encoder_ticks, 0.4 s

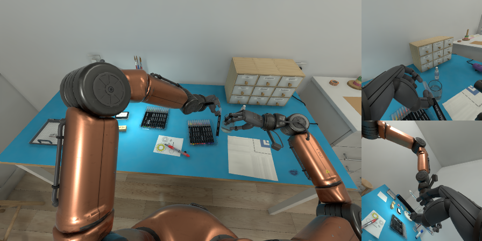R joints 73 94 100 102 144 -63 115, 449 -156 988, 10 75 -65, 9 64 76, 27, tips 12 19 104, 20 59 106, 6 60 105, -8 34 55. L joints -13 46 9 100 -41 -8 59, 550 -129 968, -5 -67 -74, -99 13 -5, 13, tips 14 -21 91, 14 -57 92, 5 -37 56, -9 -36 50. Torso joints 73. Camera 57 5 1458, 65 5 -76, 8 -100 0
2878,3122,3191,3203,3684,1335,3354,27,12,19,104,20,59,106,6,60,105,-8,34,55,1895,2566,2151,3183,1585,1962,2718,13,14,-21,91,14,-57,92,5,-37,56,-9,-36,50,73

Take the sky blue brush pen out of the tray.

2875,3123,3186,3211,3680,1348,3357,27,12,20,104,20,59,105,6,60,105,-8,34,55,1888,2562,2149,3185,1591,1966,2720,10,14,-23,90,15,-54,91,5,-37,57,-9,-35,50,73
